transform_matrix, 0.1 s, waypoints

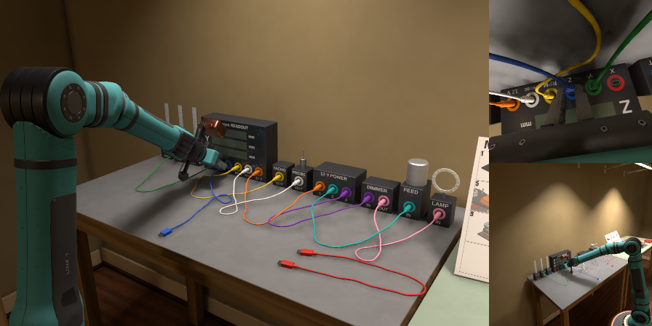R 714 459 45, 77 28 -58, -34 94 0, 16. Camera 23 -783 561, 50 80 -34, 84 -54 -3
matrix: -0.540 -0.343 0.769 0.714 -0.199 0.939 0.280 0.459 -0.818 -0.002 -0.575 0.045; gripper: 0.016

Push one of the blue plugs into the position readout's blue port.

matrix: -0.540 -0.343 0.768 0.713 -0.199 0.939 0.279 0.459 -0.817 -0.002 -0.576 0.045; gripper: 0.000
